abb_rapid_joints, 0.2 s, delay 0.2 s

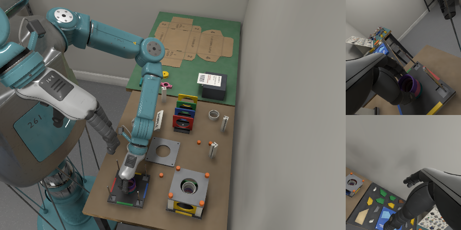R joints 119 32 -61 104 85 -115 68, 413 -138 592, 0 0 -100, 100 0 0, 96, tips 15 -12 123, 21 106 124, 4 106 125. L joints 68 33 -105 100 77 -28 -20, 357 24 62, -3 -7 -100, -9 99 -6, 41, tips 13 -17 124, 21 -73 126, 4 -74 125. Torso joints 394. Base. Camera 663 -356 997, -23 61 -76, 92 39 3
T_ROB_R: MoveAbsJ [119.4,31.7,-60.5,103.6,85.4,-114.8,68.2], vmax, fine, tool0;
T_ROB_R: g_MoveTo 96.0;
T_ROB_R: Set_thumb [15.0,-12.0,123.1];
T_ROB_R: Set_index [21.2,105.6,124.3];
T_ROB_R: Set_middle [4.0,106.3,125.3];
T_ROB_L: MoveAbsJ [68.2,32.5,-105.2,99.9,77.3,-27.6,-19.6], vmax, fine, tool0;
T_ROB_L: g_MoveTo 41.4;
T_ROB_L: Set_thumb [13.0,-17.2,124.4];
T_ROB_L: Set_index [21.2,-73.3,125.7];
T_ROB_L: Set_middle [3.9,-73.9,125.1];
Set_torso [394.0];
Set_base [0.0,0.0,0.0];

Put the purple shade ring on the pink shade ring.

T_ROB_R: MoveAbsJ [119.4,31.8,-60.5,103.6,85.4,-114.8,68.2], vmax, fine, tool0;
T_ROB_L: MoveAbsJ [69.0,30.5,-105.4,99.4,73.8,-30.6,-15.0], vmax, fine, tool0;
T_ROB_L: g_MoveTo 26.9;
T_ROB_L: Set_thumb [15.0,-25.2,123.4];
T_ROB_L: Set_index [21.1,-67.4,124.7];
T_ROB_L: Set_middle [3.9,-70.9,125.1];
